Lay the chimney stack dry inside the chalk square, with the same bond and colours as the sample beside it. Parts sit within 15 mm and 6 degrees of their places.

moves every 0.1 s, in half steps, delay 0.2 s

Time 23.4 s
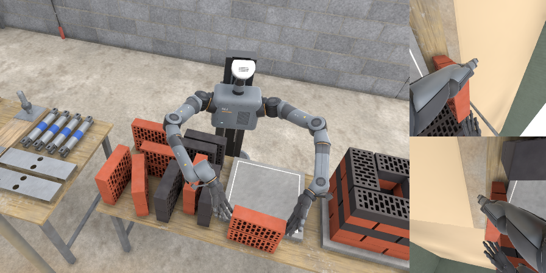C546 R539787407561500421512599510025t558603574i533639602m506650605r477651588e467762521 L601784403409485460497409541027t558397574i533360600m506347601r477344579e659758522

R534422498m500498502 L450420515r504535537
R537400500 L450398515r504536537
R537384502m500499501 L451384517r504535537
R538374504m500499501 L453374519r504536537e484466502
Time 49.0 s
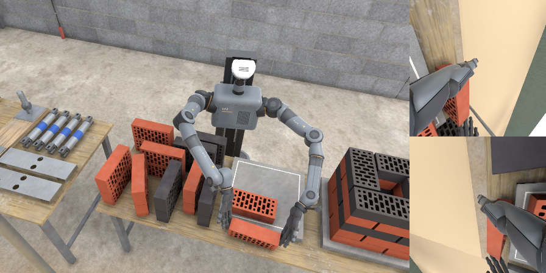C546 R547810410547513413478598503026t558603574i533640600m506652602r477654582e482750517 L601811403410488457493409542028t558397574i533357597m506348603r477345580e660776521

R534370496i500503496 L450374515m500502502
R534364495i500499500 L450368515r504539538
R534364496i501504494 L450366515
R534364498 L452366515m500501502
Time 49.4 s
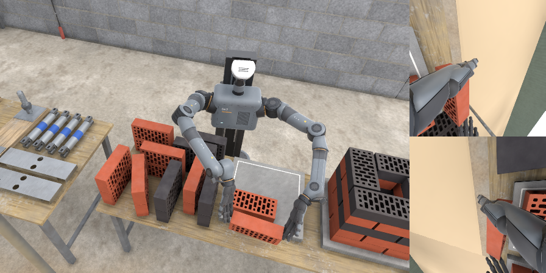C546 R547788410547513413478598503026t558603574i533639602m506653601r477654582e481743521 L601788403410488457493409542028t558397574i533357597m506348602r477345580e661764522

R533364499 L452366515m500501501
R531370501492510473500 L449370518508502527500e483460496
R525376503492508473500 L443374521e481456496
R510392508490506472500 L432390525512500528500
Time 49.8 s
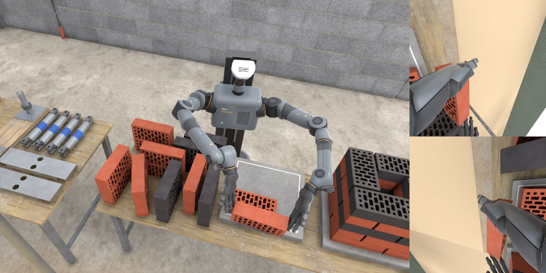C546 R547765410547514413478598504027t558603574i533640600m506653601r477654582e482737523 L600766403410488457492409541028t558397574i533357597m506348603r477345581e659754523

R491410514i500499500 L415408531516498527500
R470434523490504472500i500503496 L392430539520496526500m500500499
R453450529490502472500 L375448544524492525500m500499498
R440462532490502472500 L363464549528490524500m500499498
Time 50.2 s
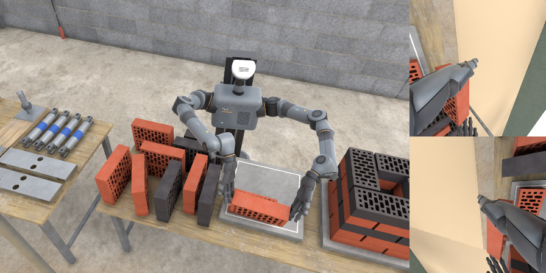C546 R539751412549512414479598502026t558603574i533638602m506653601r477654582e477734527 L593751406412491453490407536027t558397574i533357597m506349604r477345581e655744524

R434470535490500472500e424512546 L362470553528488526500m500499497
R434472535490500472500i500499500 L364474553528486526500m500499497
R437474537492500473500i500503496 L369474554528484526500m500498496e451452499
R437474537492498473500 L371476554529484528500m500497494e447452500
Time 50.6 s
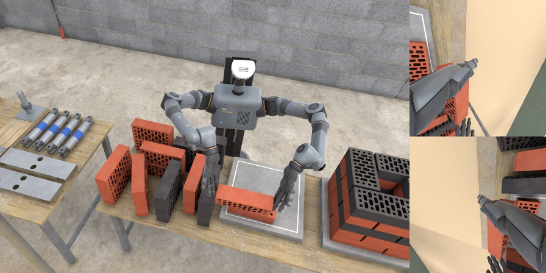C546 R520750419553511416479598499027t558603574i533640600m506653601r477654582e460737537 L575750412416499445486404523027t558397574i533357597m506349605r477345581e648734525

R437476537491498471500r504462535 L373478553529482528500m500496493
R436476535491500471500 L374478553527480529500m500495491
R436476535493498471500 L376478552527480531500m500499499
R438476536494498473500i500499500 L378480552527478531500m500501503
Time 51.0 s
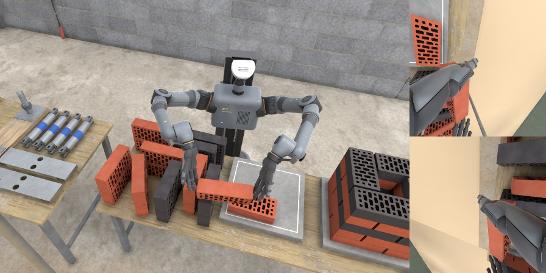C546 R499750426559508420480598496027t558603574i533640600m506653601r477652586e447742548 L556751420422509438484401506029t558397574i533357597m506347600r477345581e636724526

R438478536496498472500r504465531 L380480551525476531500m500501503
R438478536495496470500 L383482553525476531500m500502503
R440478536497496470500i501505494r504465531 L385482552526474533500e428480508
R440478534498496472500r504466530 L386484550524472534500e426482510
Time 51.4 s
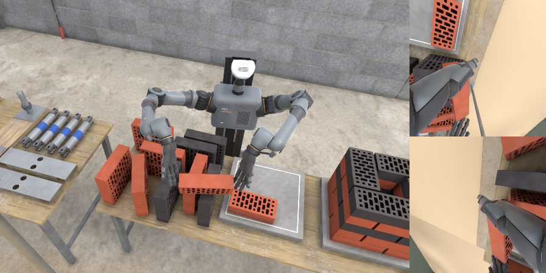C546 R474750434564506424482598492026t558603574i533637603m506653601r477651588e440748558 L534753430429519432487402486029t558397574i533357597m506346600r477347585e622718526

R440476536497496470500 L386484550523472532500
R440478536497494470500r504466529 L389486552524470534500
R438480534499494469500i500499500e493508514 L389486552522468534500
R443478531499496469500i500503496 L396486550522470532500r504535530
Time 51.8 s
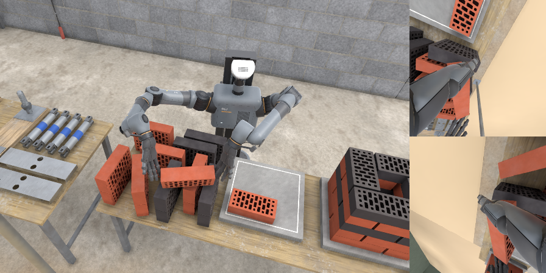C546 R455750440569503428484598489027t558603574i533640600m506653601r477650589e437751564 L518755439434527429492405471028t558397574i533357597m506347601r477349588e607716528

R451476529500496471500 L404486546520470533500r504535529
R467478526502496473500 L418484537515470531500r504531527
R485478518504498472500r504466529 L434482527513472530500r504531526
R507478511 L454480516
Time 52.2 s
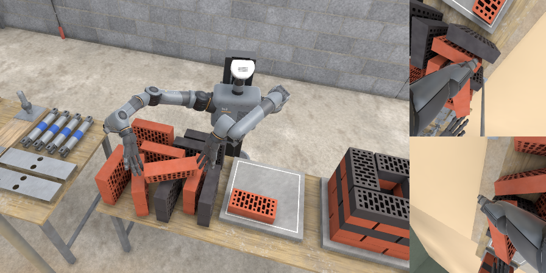C546 R435750447573500432487598487027t558603574i533640600m506653601r477650590e437752563 L501758449440534427500409458028t558397574i533357597m506347601r478352592e595717529

R526478505504502472500i500499500 Lr504532526
Rr503469527 L482476500501480524500
Ri500503496r503468526
hold
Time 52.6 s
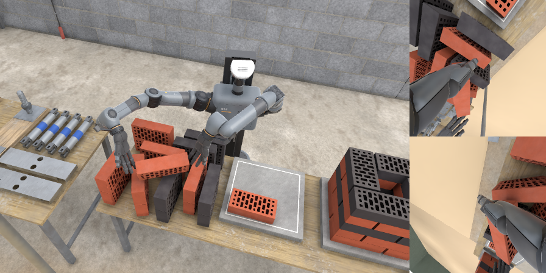C546 R430750449575500433488598486026t558603574i533639602m506653601r478648592e437753562 L496759453441536427503411454028t558397574i533357597m506347601r478352593e593717529

hold
hold
Rr503468526 B500500505
Ri500499500 B499500516
